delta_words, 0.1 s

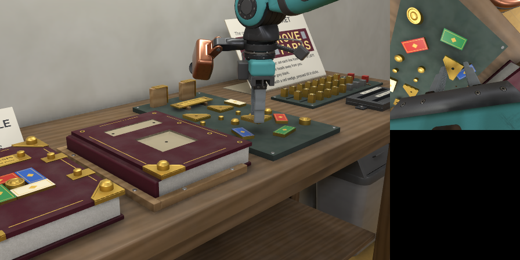R 132 273 900, 0 100 0, 0 0 -100, 41. Base. Camera 315, 0 32 95, 100 1 0

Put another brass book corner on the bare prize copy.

R left 12 up 15 near 39 ccw 21 close 4 B500500500
